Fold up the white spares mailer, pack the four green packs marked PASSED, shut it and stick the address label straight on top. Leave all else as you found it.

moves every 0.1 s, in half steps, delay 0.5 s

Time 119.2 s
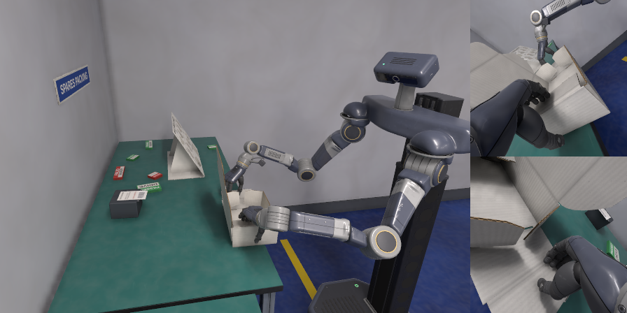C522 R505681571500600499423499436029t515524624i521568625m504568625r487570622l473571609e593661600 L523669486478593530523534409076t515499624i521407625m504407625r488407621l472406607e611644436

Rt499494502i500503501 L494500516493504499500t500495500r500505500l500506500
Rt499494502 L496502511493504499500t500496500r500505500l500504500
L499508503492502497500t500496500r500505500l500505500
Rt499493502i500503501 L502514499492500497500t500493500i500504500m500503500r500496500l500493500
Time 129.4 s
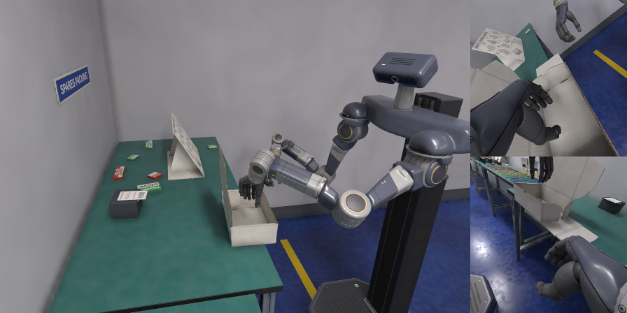C522 R556678599523589460428488431044t515517624i521576626m504576625r487577622l473579609e619671605 L525653510500600500524500403044t515483624i521424626m504424626r487424621l472421609e592623447

R504522498 L488512609501502502500
R504522498 L491538577
R502522499 L497566541
R501522497 L501582506
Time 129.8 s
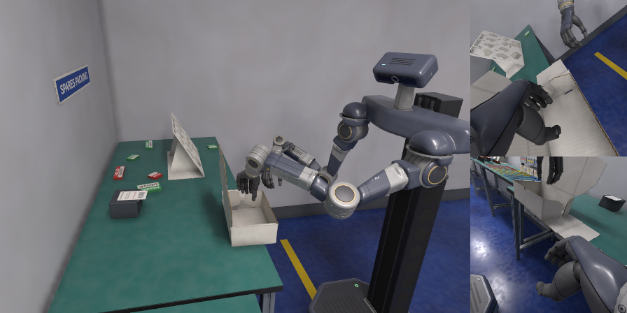C522 R557682599523589460427488432044t515517624i521576626m504576625r487577622l473579609e622672604 L522654527500600500523500403044t515483624i521424626m504424626r487424621l472421609e587620460

R501522497 L504578485e508536494
R501522497 L507556462e509530465
R502522499 L510532445
R504522498 L511524447
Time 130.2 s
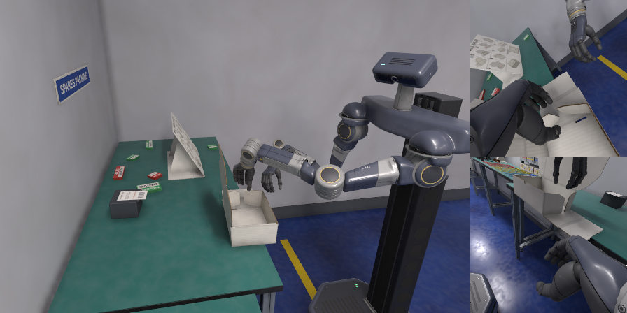C522 R557687599523589460427488432044t515517624i521576626m504576625r487577622l473579609e623673603 L518658550500600499522499402044t515483624i521424626m504424626r487424621l472421609e584617480

R504522498 L510528458
R502524499 L505532478r500500501
R502522499 L503532492
R502512499 L502522499
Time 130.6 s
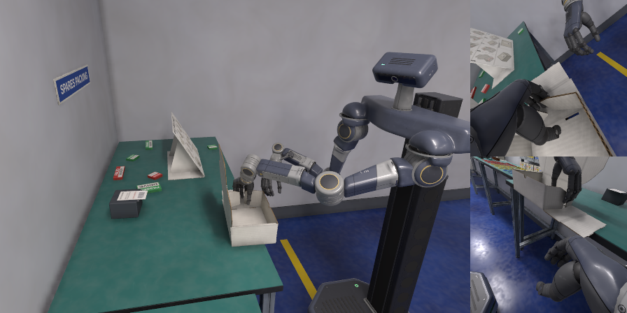C522 R557693599523589460427488432044t515517624i521576626m504576625r487577622l473579609e624673602 L519674548500600500522500402044t515483624i521424626m504424626r487424621l472421609e586624479

Lm500499500
L503516497i500499500
Ll500500499
Lt500498500i500498500
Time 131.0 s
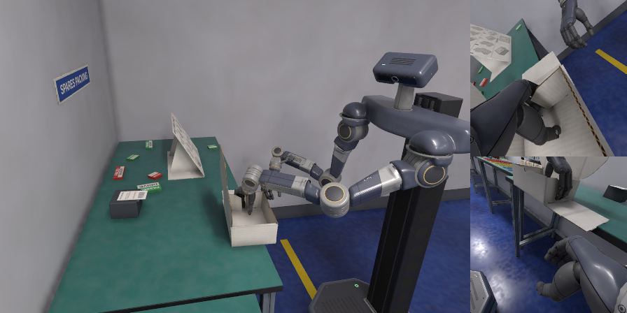C522 R557698599523589460427488432044t515517624i521576626m504576625r487577622l473579609e625674601 L520680539499600500522500402044t515483624i521424626m504424626r487424621l472421609e588630472

hold
R499498498
R498498496 Lm500499500
Ll500501501
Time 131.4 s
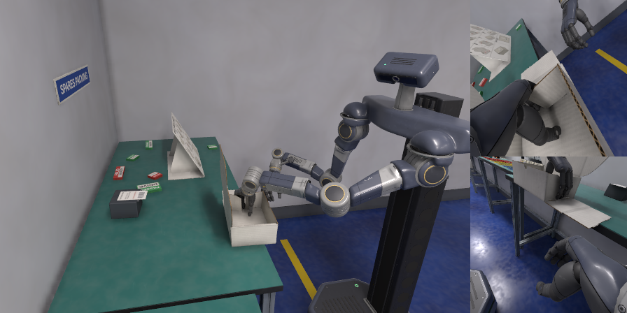C522 R558700599523589460427488432044t515517624i521576626m504576625r487577622l473579609e625674601 L520681540499600500522500402044t515484624i521425625m504424625r487423622l472421609e588630473

hold
R500498500 Lt500498501i500498501
Lt500497501
Rt500517500i500517500m500514500r500517500l502503500
Rt501528497i500515500m500518502r501518500l501515497
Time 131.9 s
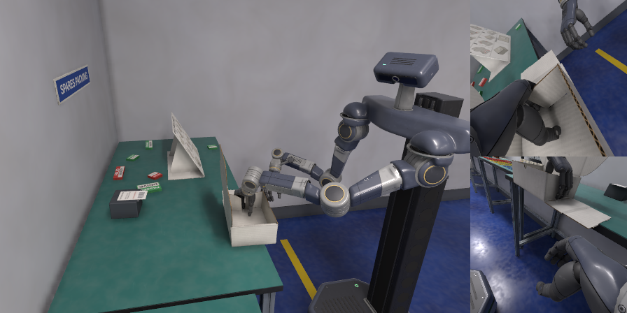C522 R557700599523589460427488432044t515517624i521576626m504576625r487577622l473579609e625674601 L520681539499600500522500402044t515484624i521424625m504424625r487423622l472421608e588630473

Rt504538487i501518499m501518501r500518499l500515496 Li500497500l500499500
Rt507538480i502518497m501518499r498518497l497515496 Lt500498499
Rt508534475i502518496m501519498r497518496l494514494
Rt507527475i502517494m500518496r498517495l494513494
Rt505518481i502516493m500518495r498517493l496511494
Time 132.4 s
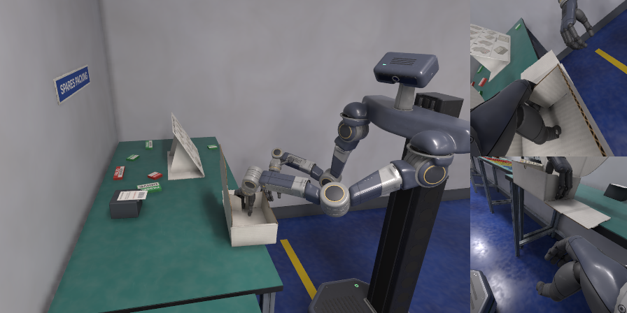C522 R557699599523589460427488432044t515520625i521580626m504579625r487580622l473580609e625674601 L520681539499600500522500402044t515483625i521424626m504423625r487423622l472422609e588630473

Ri502515492m500518493r499517492l497511493 Lt499497500m500501500
Ri502515491m500518492r499516491l497509493
Rt504500498i501513491m500517491r499515490 Ll501500499
Rt505500499i501513490m500513492r499511492l498505496
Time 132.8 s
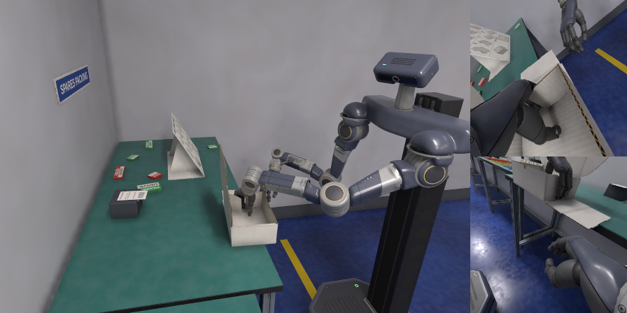C522 R557699599523589460427488432025t520561611i522602624m505601626r487603621l472596606e625674601 L520681539500600499522500402044t515483625i521424625m504423625r487423622l472421609e588630473

Rt505500499i501511490m500510494r499508494l498505495
Rt505500499i501510490m500507496r499506496
R490500498t505500500i501508492m500505498r499505497l498505494 Ll499500500
R471500493t505500499m500505497r500504496l498504495
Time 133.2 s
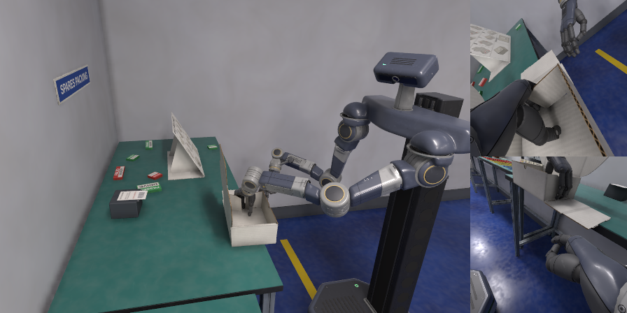C522 R557699599523589460427488432027t527583588i525624614m505627618r484627611l466613596e625674601 L520681539499600500522500402044t515483624i521424625m504424625r487423622l472421609e588630473

R456498491t505500499m500505497r500503497l498504495 Ll499500501
R453498493t505500498i500500499m500505496l499504495
R463482497501498502500t505500498i500501499m500505497l499503496 Lt499497500
R478452501503496507500t504501497i500502497m500504496 Li501497501l500501500
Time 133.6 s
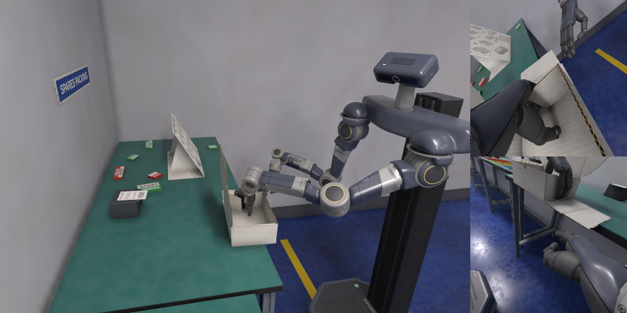C522 R557699599523589460427488432042t533583587i526639602m505642610r483640602l463619590e625674601 L520681539499600500522500402044t515483624i521424625m504424625r487423622l473421608e588630473

R485434507508488512500t504501498m500503497 Lm500499500
R477434508509480516500t504501497m499504495 Lt499496500
R464440507511472519500t504501497m499505494
R453446508514464522500t504501497i500505493m499503496 Li500497501
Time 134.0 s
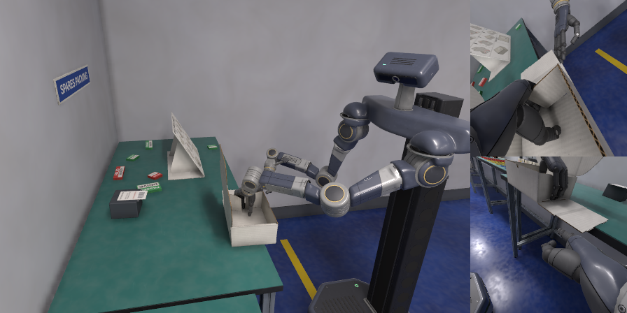C522 R549699598523589460427488432048t539583586i527644597m505649606r483645598l461623585e620672604 L520681539499600500522500402044t515483624i521424625m504424625r487423622l472421609e588630473

R446452502516464521500t503501497i501505494m500499501e442450542
R440460494512470517500t503502496i501505493m500498503
R437464487510474513500t503502496i502505493m501498503
R438466484510474513500t503502496i502504493 Li500496500
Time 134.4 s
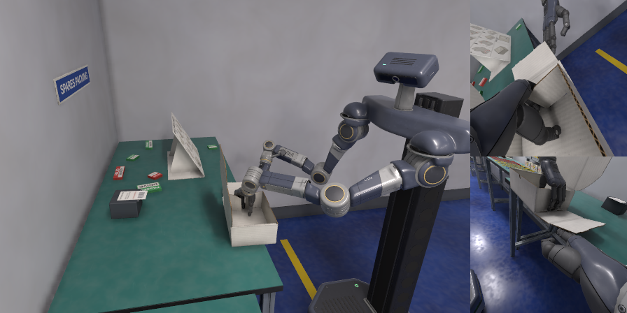C522 R544687599519592466435486425049t545584583i527643598m505653602r483645598l461624585e614668609 L520681539499600500522500402044t515483624i521424625m504424625r487423622l472422609e588630472

R440466483510476513500t503502496i501503495
R441466481510476513500t502502497i500500499
R446466474510476513500t501501498i498496505
R455464468509478511500i497492510
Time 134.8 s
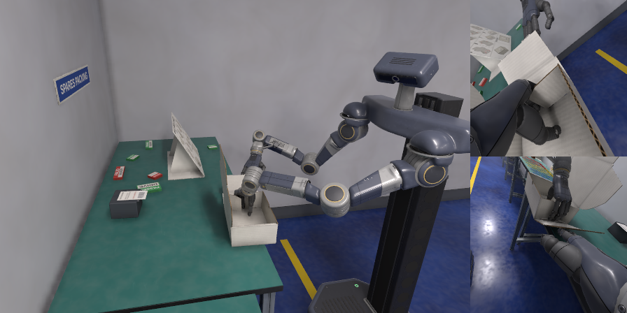C522 R532677600512597480458487410049t549585579i527645595m504655600r483645598l461624585e601658617 L520681539499600500522500402044t515483625i521424626m504423625r487423622l472422609e588630472

R476482480t499499499i496494508 Ll500499500
R505514506499506498500i498496506
R528538527492518493500t498499500i501501499m499501498 Lt499498500
R533542534490522492500t500500501i502503497m499502497
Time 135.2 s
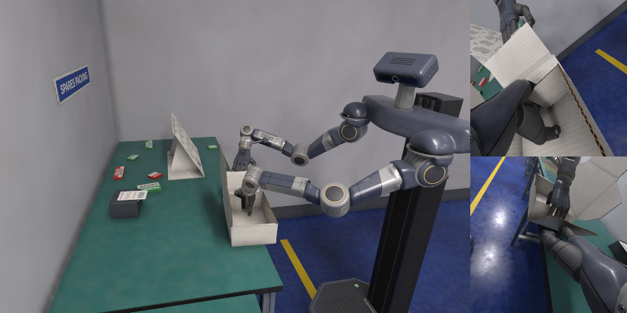C522 R518670597506599490478491403047t553588574i528647591m505654601r483645598l461624584e588646618 L520681539500600500522500402043t515482624i521424625m504423625r487423622l472422609e588630472

R525532526491516495500t501500501i502504494m499502496 L504494498
R512514512m500502497 L503454501
R504502500m501502498 L502414504t500501500i500499500
Ri501504495m502500501 L503398503t501502500i500502500
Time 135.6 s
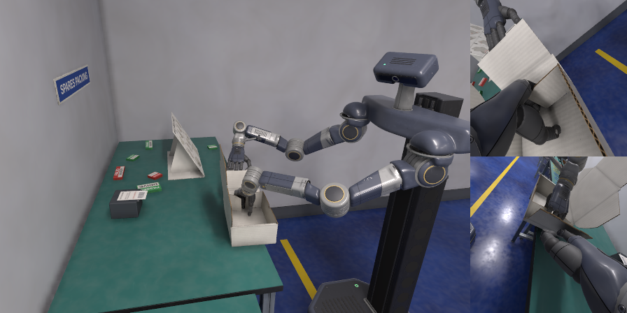C522 R512667594503600494485494401043t552588572i525640601m504653603r483645598l461624584e582641616 L520681539500600500522500402043t515482624i521423625m504423625r487423622l472421609e588630472

Rm501499502 L505400502i500503500e486450498
Rt501500501m500498503 L503400501e487444499
Ri500502497 L498426472
Rt501500501i500503495 L491474423
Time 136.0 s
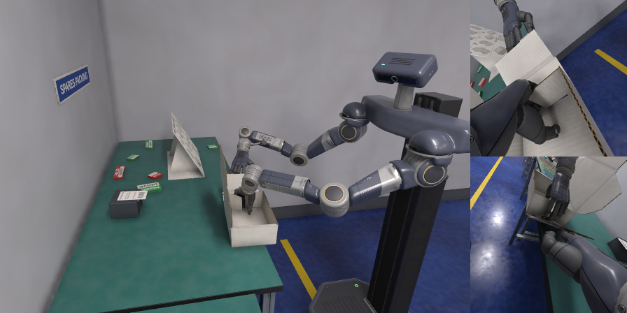C522 R517674599506599487474489404045t552588574i526642599m503654600r483645598l461624584e589648618 L520677540500600499522499402043t514480624i521421626m504423625r487423622l472421609e587629472

Rt499500500i500504493 L487514388
L488532380
L492550405
Ri501504493 L497578440e514530478
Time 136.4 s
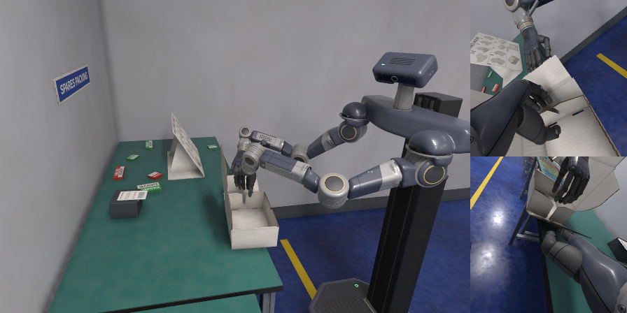C522 R517674599506599488474490404046t553588574i527646595m505654601r483645598l461624584e589648618 L520656540499600500522500402044t515482624i521423626m504423625r487423622l472421609e584618470

Ri501504493 L500594467
Rt501500500i501504493 L501594473
Ri501504493 L503580481
Ri501504493 L504562489
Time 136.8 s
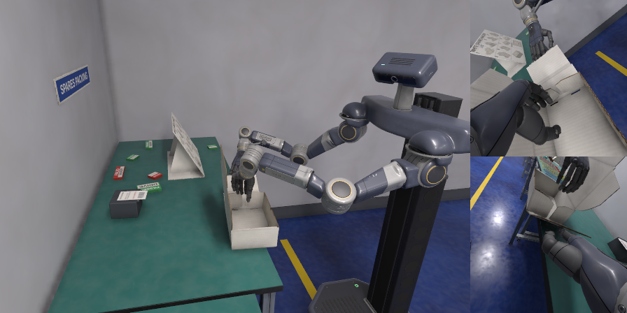C522 R517674599506599488474490404046t553588574i527647593m504653602r483645598l461624584e589648618 L517655520499600500522500402044t515482624i521423626m504423625r487423622l472421609e587620459

L504538498
Rt499500500i501503495 L504518498
Ri501501498
Rt500499500i501499501 Li500499500
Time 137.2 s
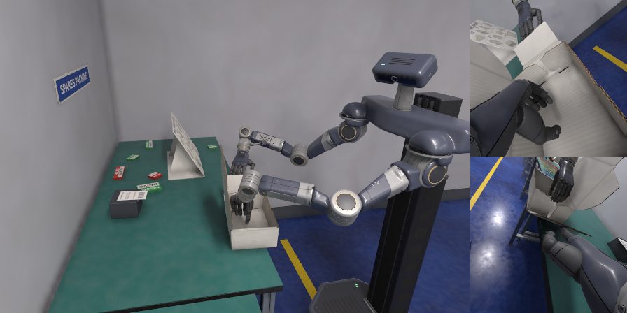C522 R517674599506599488474490404047t553588574i527649590m504653602r483645598l461624584e589648618 L516674510500600500522500402044t515482624i521423626m504423625r487423622l472421609e590628456

Ri500495508
Ri498488515
Ri498488514 L505518496t500498500
Ri497488513
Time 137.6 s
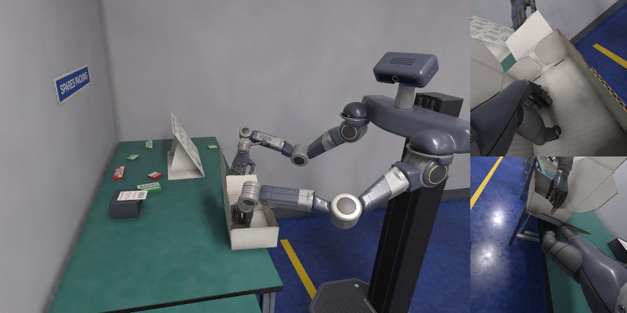C522 R518674599506599488474490404048t553588574i528651587m504653602r483645598l461624584e589648618 L516681509499600500522500402045t515484624i521424625m504423625r487423622l472421609e591631457

Ri499498502
Ri500504496
R498494495i501507493 Lt500498500i500499500
R489480476505492502500i501505494
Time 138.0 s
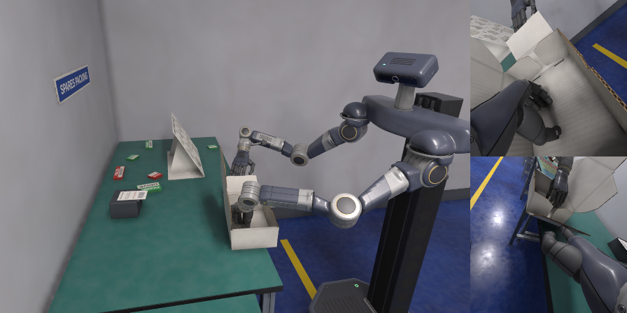C522 R518674599506599488474490404047t553588574i528646594m504653602r483645598l461624584e589648618 L516681509499600500522500402045t515484624i521424625m504423625r487423622l472421609e591631458

R481466458510484507500t501501501i502505494 Lt500497500i500498500
R477460449510482508500i502505493
R477460449510484507500t499500500i502506492
R481462447510484507500t499500499
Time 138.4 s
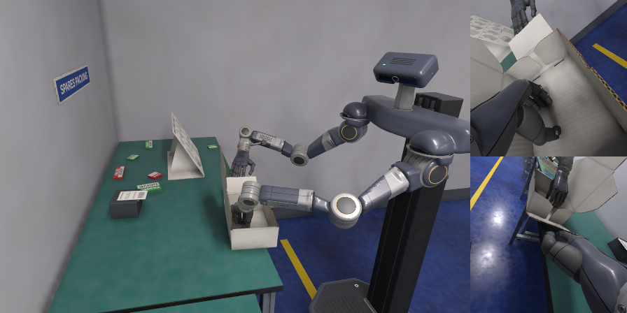C522 R518674599506599488474490404043t553588574i525638603m504653602r483645598l461624584e589648618 L516681509499600500522500402045t515483624i521424625m504423625r487423622l472421609e591631458

R484466446509486505500i500502498 Li500499501m500501501
R493470440508490503500i498498502e477480484
R501476443505492502500i496494507 Lt500497501
R502488466503496501500t501500500i496492509
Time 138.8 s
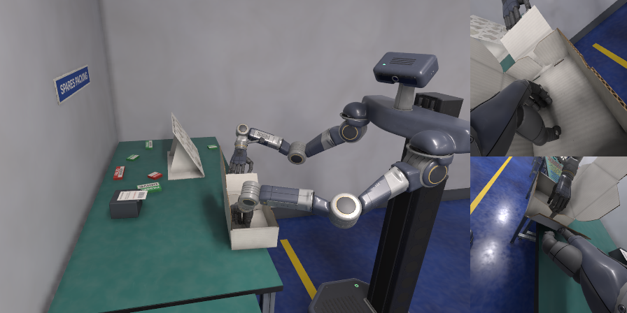C522 R514668592503600493483494402045t554588575i527644596m504653602r483645598l461624584e584644615 L516681509499600500522500402045t515483624i521424625m504423625r487423622l472421609e591631458

R501496488i499497504m501501498
Rt500500499i501501499m502502496 Lt499497500m500501500
Rt499500500i502503497m502503495
Rm503504495 Li500498500
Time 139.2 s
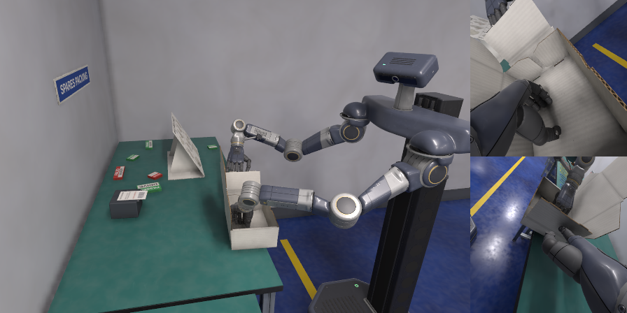C522 R510661581500600500494500400046t553588574i528647593m504653603r483645598l461624584e578639612 L516681509499600500522500402045t515484624i521424625m504423625r487423622l472421609e591631458

R501500497i501501499m502504495
Rm501501500
R501500497t501500501m499497505 Lm501502499
Rm498495507 Li501498500
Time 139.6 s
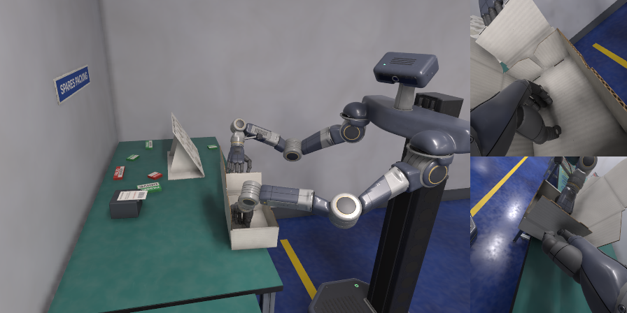C522 R511659577499600502495502400043t554588574i525641599m504652603r483645598l461624584e577638610 L516681509499600500522500402044t515483625i521424626m504423626r487423622l472421609e591631458

Rt500500499m497494508 Lt499496499
Rt499500499m497496504 Lt499497499m500499500
Rm497501499
Rt501499501i499496504m499502497r500496505l501499501
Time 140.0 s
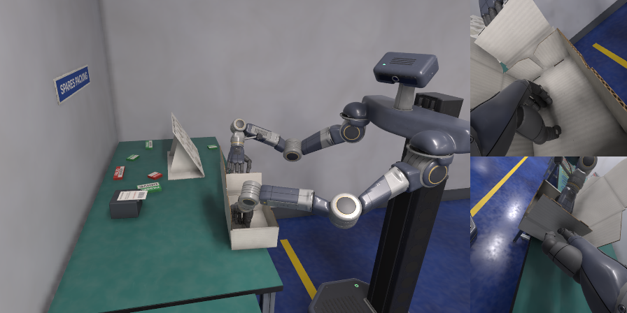C522 R511659576500600502495502400046t553588574i527643597m506655599r483645598l461624584e577638610 L516681509499600500522500402044t515483625i521424625m504423626r487423622l472421609e591631458

R500496491493498499500t511480519i494445528m501456517r505452524l508478519 Li500499501
R499492478480496500500t504454539i494444528m502446518r505450523l511471522
R498488472471496500500t475429547i496462517m503444508r504461513 Lt499497500
R498488470470496501500t457434534i499489503m502467496r501486502l504489506
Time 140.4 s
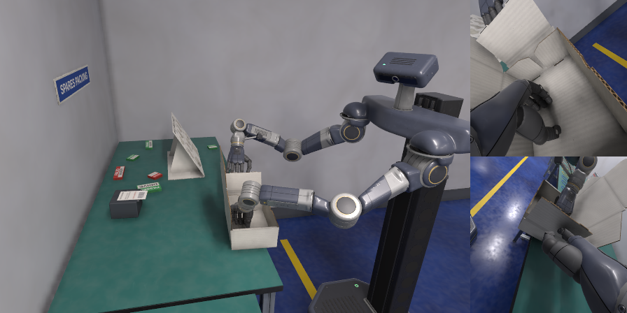C522 R511659576499600501496501400042t553588574i527643597m503648608r483645598l461624584e577639610 L516681509499600500522500402043t515483624i521423625m505425625r487423622l472421609e591631458

R498486470470496501500t458456514m501481495
R498488470470496501500t479477501
R498488470471496500500t491490499i501500500m500499500r500499500
R498488470471496500500t501495500i500501500m500504502
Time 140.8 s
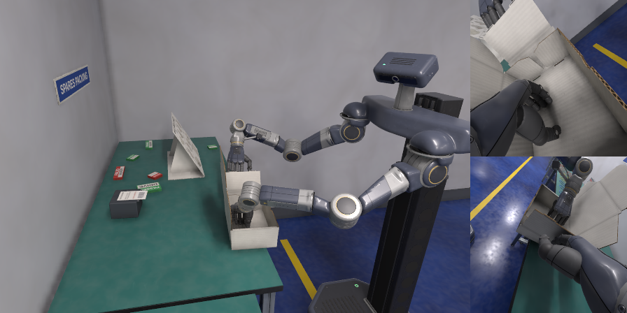C522 R511659575500600497497497400026t560580583i523616617m502625622r485620616l466612597e577639609 L516681509499600500522500402044t515483624i521423625m505424625r487423622l472421609e591631457

R498488470470496501500t497499500m500507503l501499501
R498490470470494501500m500510503l501498501 Li500499500
R501492462478496499500m499510503l501499501
R505498452m499508502l500501500
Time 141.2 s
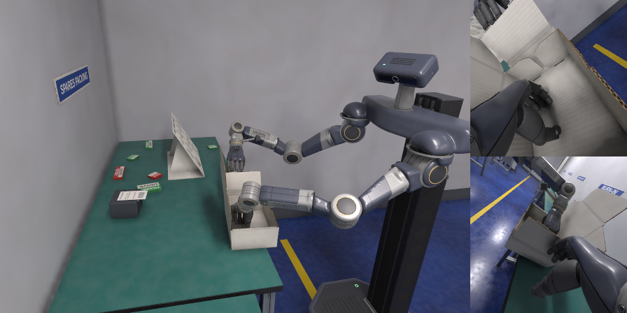C522 R510656567500596472500472404064t519506625i521592626m505577621r488594622l472594607e577641607 L516681509499600501522501402044t515483624i521424626m505424625r487423622l472421609e591631457

R507506447498500501500
R507512448500502504500m500502500 Lt499496500
R508520450501504506500 Lt499496501
R508530455503504507500
